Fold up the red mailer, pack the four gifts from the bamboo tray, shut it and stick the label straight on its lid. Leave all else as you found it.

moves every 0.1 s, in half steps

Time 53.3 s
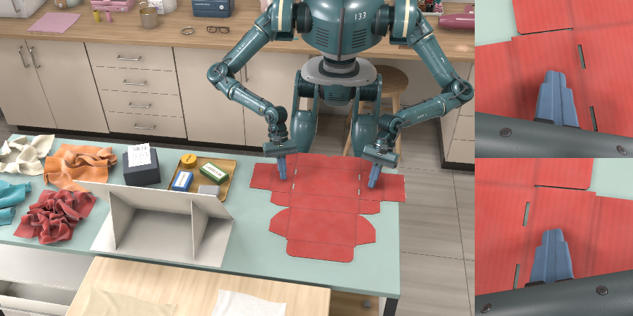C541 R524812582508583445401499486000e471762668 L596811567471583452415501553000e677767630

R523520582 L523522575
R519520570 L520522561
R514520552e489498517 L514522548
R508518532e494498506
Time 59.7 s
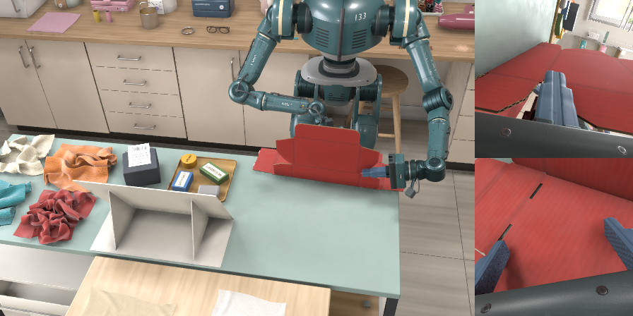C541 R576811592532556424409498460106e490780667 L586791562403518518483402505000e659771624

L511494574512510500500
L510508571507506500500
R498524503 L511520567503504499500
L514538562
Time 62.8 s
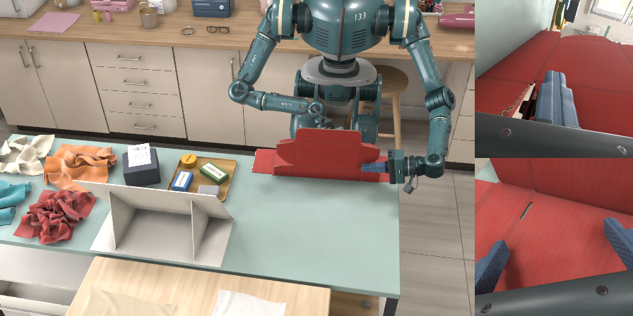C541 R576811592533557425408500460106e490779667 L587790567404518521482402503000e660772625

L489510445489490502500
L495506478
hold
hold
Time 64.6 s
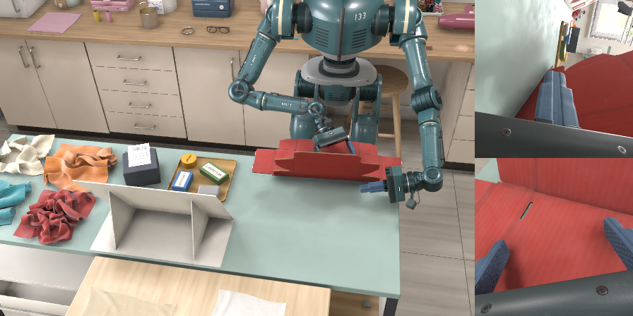C541 R576811592533557425408500460106e490779667 L583797550402520506481403514000e646764617

L579500482472480499500
L605498485462480496500e606536553
L606494498449494486500
L598492514438512471500
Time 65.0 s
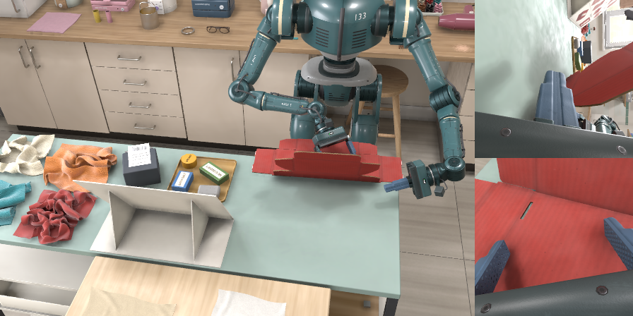C541 R576811592533557425409500460106e490779667 L605796549404527490471414543000e666771627

L578490534435536457500
L551490550440548446500
L524490561448538444500
L510492569454524446500
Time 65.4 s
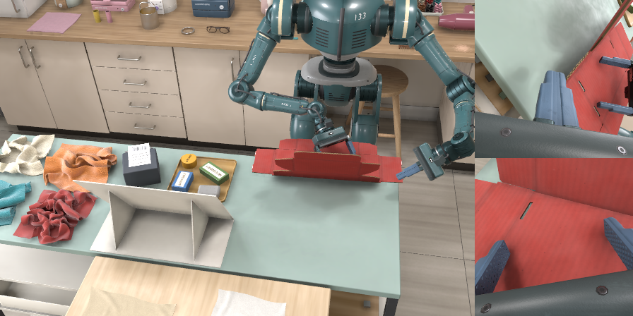C541 R576811592533557425408500460106e490779667 L614794560420559496462454580000e681765632

R497510505507502500500 L489494574466502454500
R494492506509504501500 L467494576477478466500e564472542
R489476502512508500494 L450496580483464475500e546480535
R477472492522518500500 L444492585482460476500e518496519
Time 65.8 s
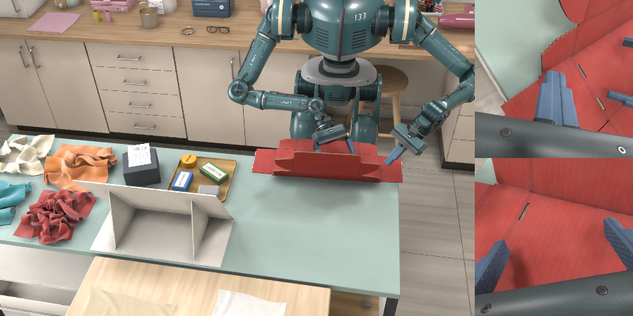C541 R574808592529562427407501464101e490778665 L607793576441576473440480577000e694760641

R464482486534528503500 L441492590482458476500e486522503
R455494480543534504500 L440492592482454473500e447550486
R452500478544536505500 L440492592480450472500
R450504477546536504500 L457488565483462482500
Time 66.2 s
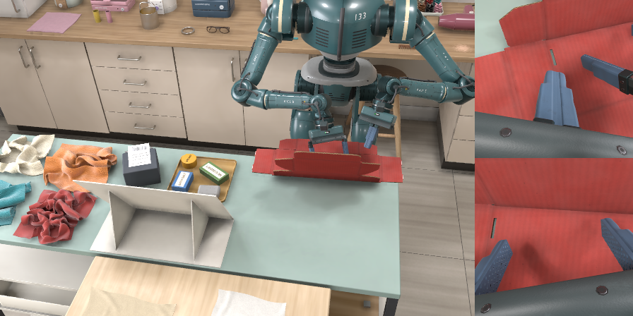C541 R564807588511582444401506489100e493774658 L594792596468579448416503555000e685770639

R450506477547538505500 L481492526491482492500
R450506477547538505500 L499500502
R450506477547538505500 L501502498
R462502485534526503500 L500502500502500501500
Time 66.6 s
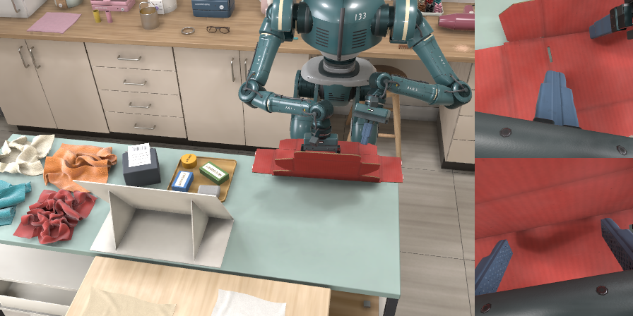C541 R554808583496596473402501518100e501770649 L593791597473579445414506551000e679773637

R484500492515512503500
hold
L500500500
hold
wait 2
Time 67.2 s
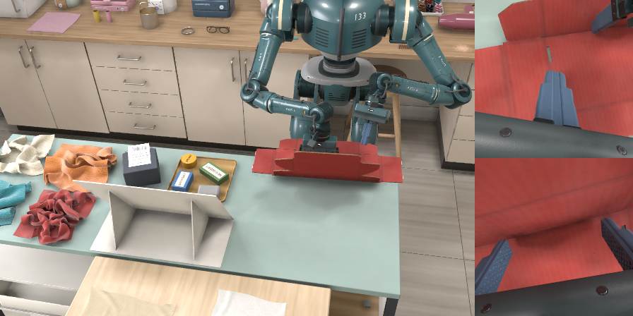C541 R553808583495597477402500520100e502768647 L593791597472579445414505551000e679773637

L499498502
hold
hold
hold
R499508509500498500500
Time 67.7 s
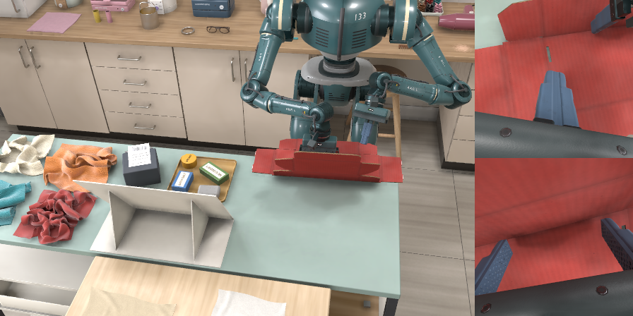C541 R553808583495597476402500520100e502768647 L593791597472579445414505551000e679773637

R500518519500496500500
R499522523500496500500
R497522522500496500500
R496522521
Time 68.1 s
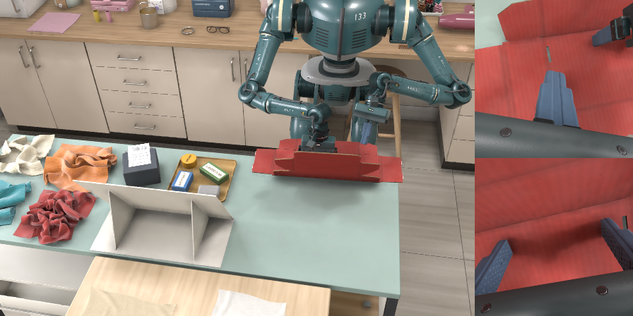C541 R553813587496597476401500517100e500771650 L593791597472579445414505551000e679773637

R497520519500496500500
R496520507
R494520491 L498504506
R492520480 L487520537503498499500
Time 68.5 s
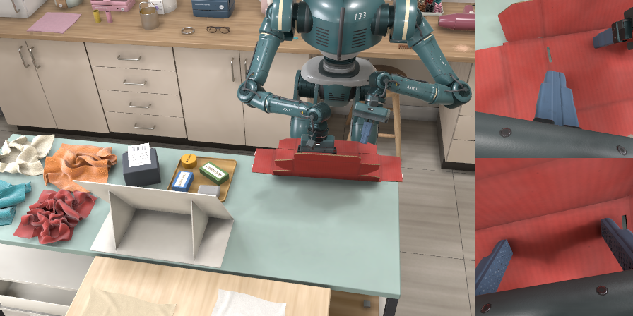C541 R552813588496597476401500516100e499771651 L593791599472579445414505551000e679773637

R490520472 L475540570504496501500
R490520472 L471548588504496501500
R490520472 L470550590506498502500
R492520480 L467554586508498503500
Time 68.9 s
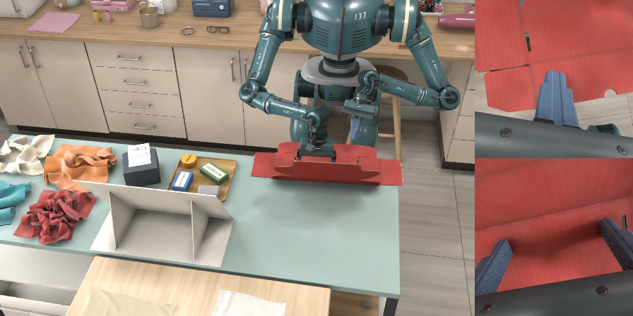C541 R551813583496597476401500516100e501770649 L587801617473580447413502549000e673782644

R493520488 L464562580e471538536
Re494500501 L463574560499500504500
L463580531493502507500
L468570484483502511500
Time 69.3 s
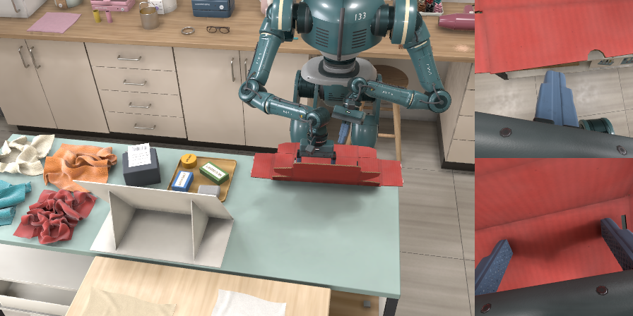C541 R551813582496597476401500516100e501769648 L579817627470578445413500549000e669789652

L472546448478502515500
L486506445485500512500
L498470463
L502446475497500501500e499486473
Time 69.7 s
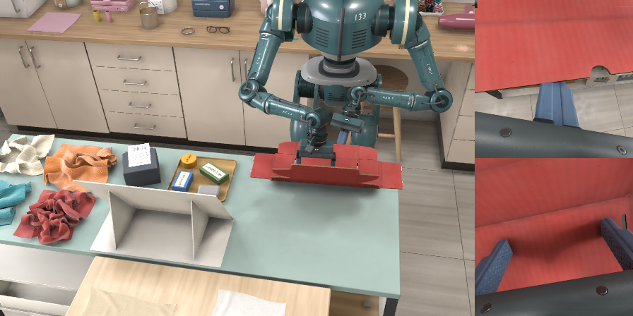C541 R551812581496597475401500517100e501769648 L577816619465571439413499549000e670788652

L500442481
L498444477
L495446471
L494450458
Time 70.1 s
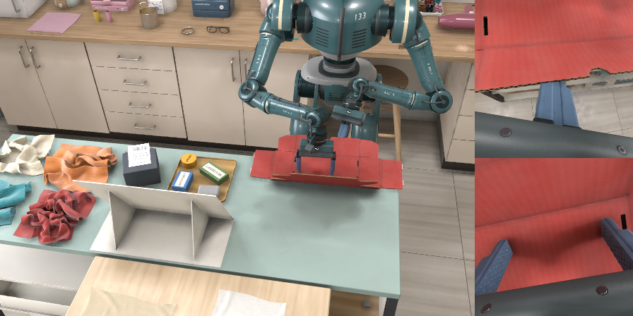C541 R551812581496597475401500517100e501769648 L576807617465571439413500549000e668787647

L491460451
R498526506 L491470444
L490478438
L490492436e495482471
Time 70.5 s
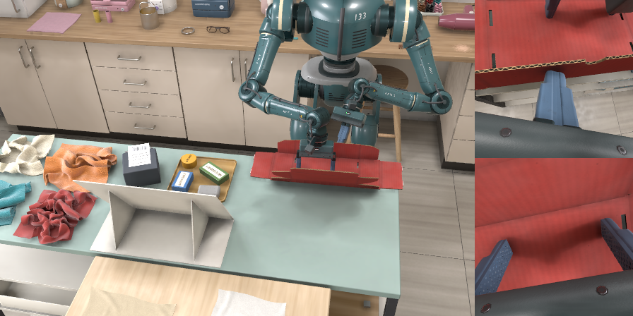C541 R551812581496597475401500517100e501769648 L575801607465571439413500549000e666784642

L491504437
L491514441
L494520448
L496516466
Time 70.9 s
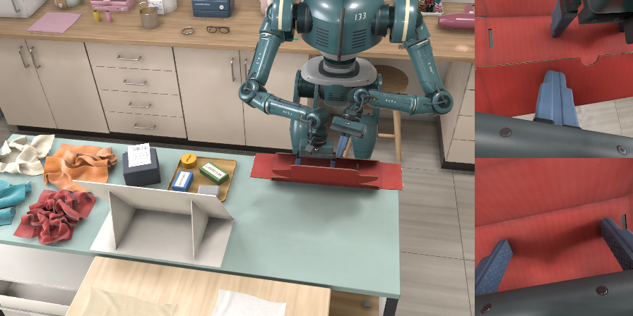C541 R551812581496597475401500517100e501769648 L573805597465571439413500549000e665782638

L499504480
hold
hold
hold
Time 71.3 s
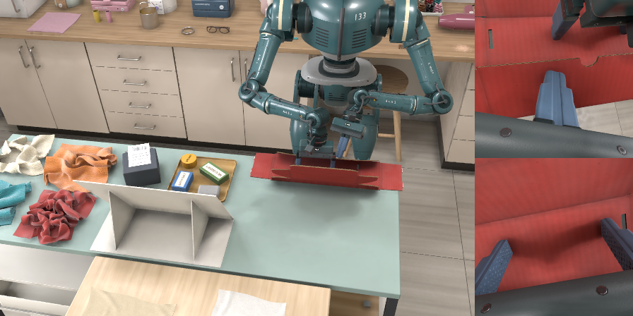C541 R551813581496597475401500517100e501769648 L573805596465571439413500549000e665782638

hold
hold
hold
hold
hold
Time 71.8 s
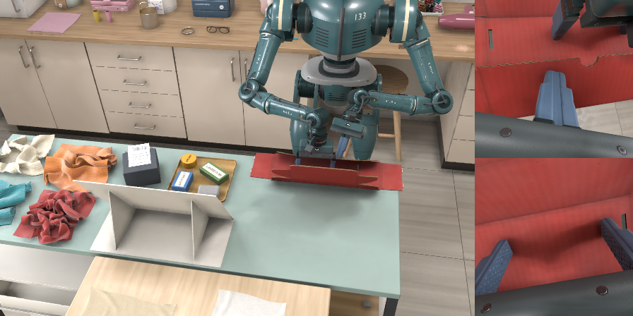C541 R551813581496597475401500517100e501769648 L573805596465571439413500549000e665782638

hold
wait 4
L500498493
L504486512
L509474537
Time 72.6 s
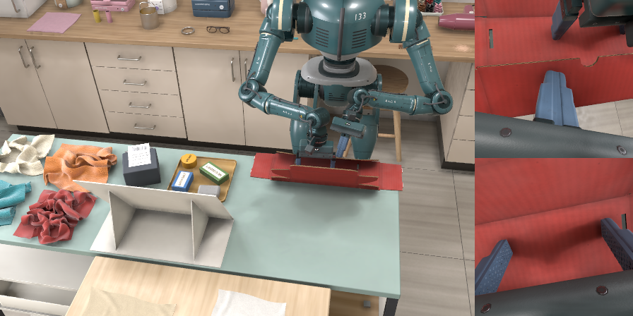C541 R551813581496597475401500517100e501769648 L573804597465571438413500549000e665782639

L512478558
R499520504503498499500 L514494566e511510519
L512514565
L511526555
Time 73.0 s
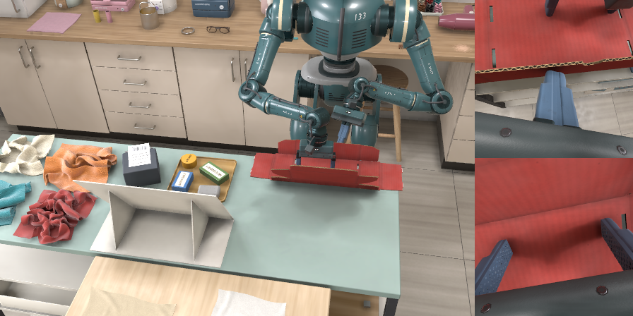C541 R551813581496597475401500517100e501769648 L575802611465570438413500549000e667785643

L507522533
hold
L500502500
hold
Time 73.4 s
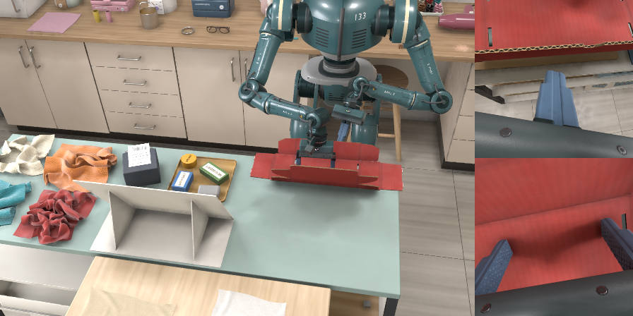C541 R551813581496597475401500517100e501769648 L576805615465571438413500549000e668786646

hold
hold
hold
L499502497
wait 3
L543472493510522492500
L588446486517546485500
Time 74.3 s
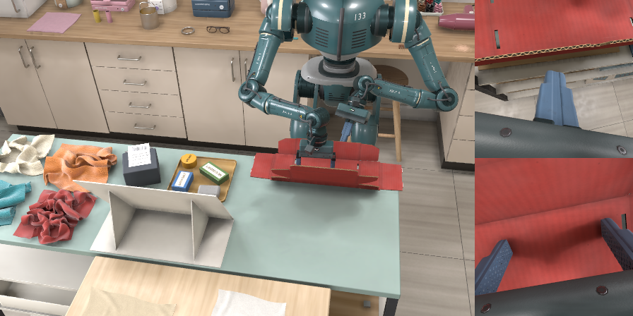C541 R551813581496597475401500517100e501769648 L582801614462574445418501558000e672783644

L609444473518560483500
L605460464514564485500
L598466449510564488500
L594470440508562491500
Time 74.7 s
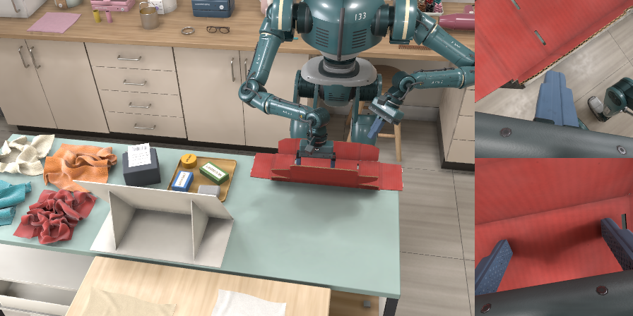C541 R551813581496597475401500517100e501769648 L604793607452583472452501588000e700754644

L573478419506556499500
L544490393503550507500
L520502372501544510500
L507510366498538513500
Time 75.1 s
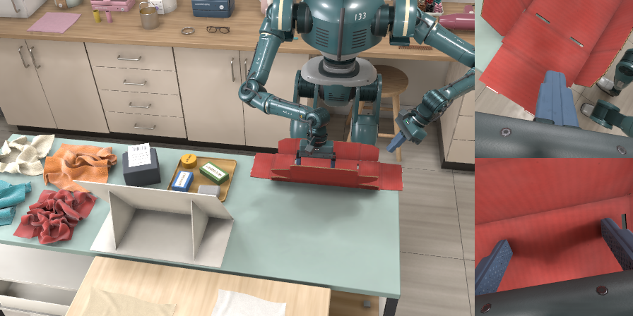C541 R551813581496597475401500517100e501769648 L613791584442581492485499599000e701748641

L495520372497534512500
L486530383496530509500
L475540395498524506500
L464552409499518502500
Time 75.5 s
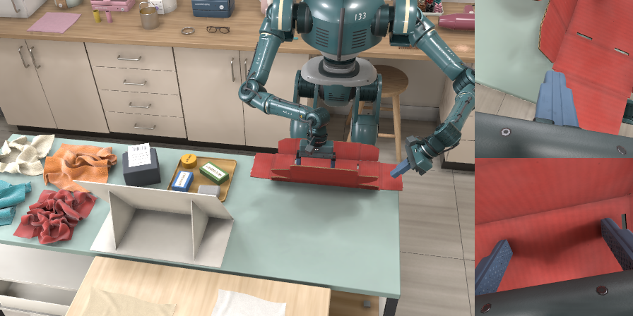C541 R551813581496597475401500517100e501769648 L610797560435576503505500600000e683755626

L455560423498514499500
L465548448499510497500
L484524477
hold
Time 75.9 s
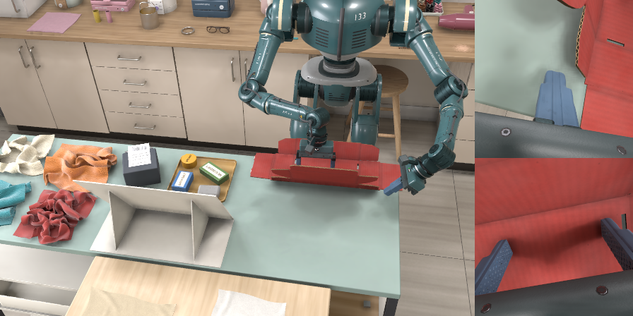C541 R551813581496597475401500517100e501769648 L604804551436576507511500599000e665756617

hold
hold
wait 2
L498504499
hold
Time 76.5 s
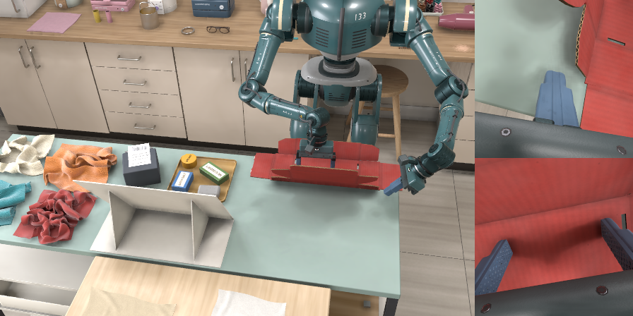C541 R551813581496597475401500517100e501769648 L604804551436577507511500599000e666756617

hold
L501502498
hold
L498506499
L484518502
L468532505
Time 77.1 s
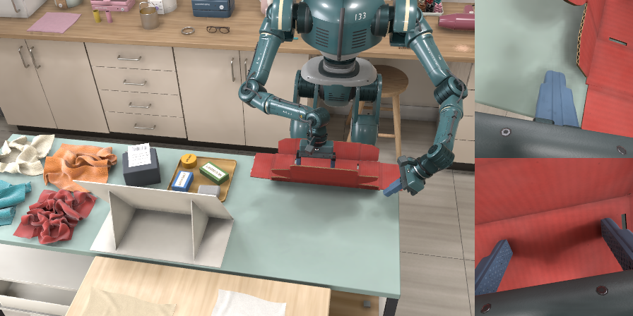C541 R551813581496597475401500517100e501769648 L604805551436577507511500599000e665757617

L457530507e479508498
L456522512
L476510525500498500500
L498502539500492500500
